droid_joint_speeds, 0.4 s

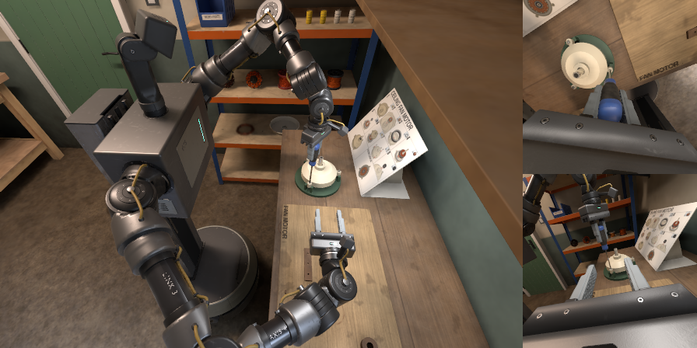R joints 73 53 -91 95 0 48 -108, 551 -149 1011, 0 100 -1, 100 0 0, 50. L joints 130 8 -128 101 -53 32 -38, 520 105 1019, 1 0 -100, -62 -78 -1, 29. Torso joints 682. Base. Camera 421 -573 1628, -10 68 -73, 99 10 -4

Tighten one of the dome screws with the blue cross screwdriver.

[-0.01, 0.00, 0.00, -0.01, 0.00, 0.01, -0.01, 0.54, -0.02, 0.01, 0.01, -0.01, -0.01, 0.00, -2.02, 1.00, 0.004, 0.000, 0.000, 0.000]
